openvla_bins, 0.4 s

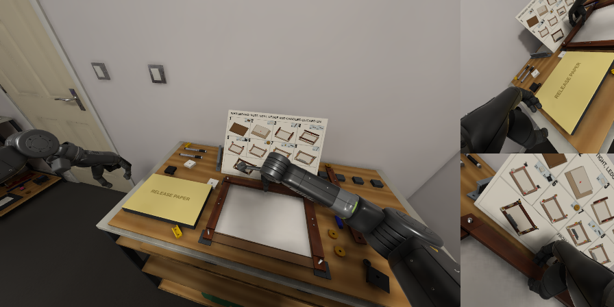R 150 134 645, 6 81 59, 22 -59 78, 25, tips 15 26 124, 23 67 125, 6 66 126, -10 43 56, -22 42 51. L -398 93 543, 0 81 59, -61 46 -64, 40, tips 15 -19 124, 24 -74 126, 7 -74 126, -10 -40 66, -21 -39 60. Base. Head 0 30. Camera 531, 0 -81 -59

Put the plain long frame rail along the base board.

128 131 131 128 128 128 40 128 118 131 128 133 129 129 133 130 128 128 128 128 128 128 128 128 128 128 128 128 105 128 128 128 128 128 128 128 128 128 128 128 128 128 128 128 128 128 128 128 128
